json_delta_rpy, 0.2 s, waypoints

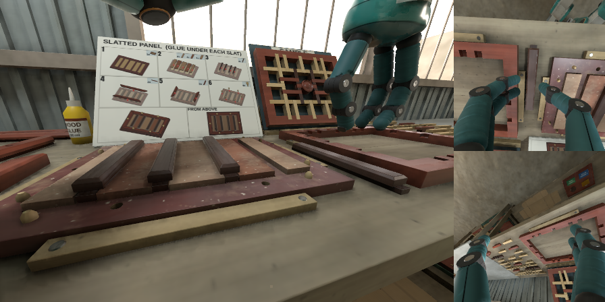R 370 -371 202, 29 -17 -94, 2 98 -17, 126, tips 0 -75 146, 12 74 147, -12 74 147. L 428 -101 77, 2 -2 -100, -50 86 -3, 29, tips 0 24 146, 12 -23 147, -12 -23 147. Base. Head 14 17. Camera 181 23 95, 93 23 -30, 25 -97 0

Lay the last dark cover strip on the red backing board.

{"right": {"position": {"x": 0.3, "y": 0.5, "z": 0.3}, "rotation": {"roll": 0.4, "pitch": 0.0, "yaw": 0.0}, "index": {"index_x": 0.0, "index_y": -0.1, "index_z": 0.0}, "middle": {"middle_x": 0.0, "middle_y": -0.1, "middle_z": 0.0}}, "left": {"position": {"x": -3.4, "y": 1.7, "z": -30.8}, "rotation": {"roll": -0.1, "pitch": 0.1, "yaw": 0.6}, "thumb": {"thumb_x": 0.0, "thumb_y": 0.1, "thumb_z": 0.0}, "index": {"index_x": 0.0, "index_y": -0.1, "index_z": 0.0}, "middle": {"middle_x": 0.0, "middle_y": 0.7, "middle_z": -0.1}}, "base": {"forward": -0.1, "left": -0.4, "turn_left": 0.0}, "head": {"pan": 0.4, "tilt": -0.1}}
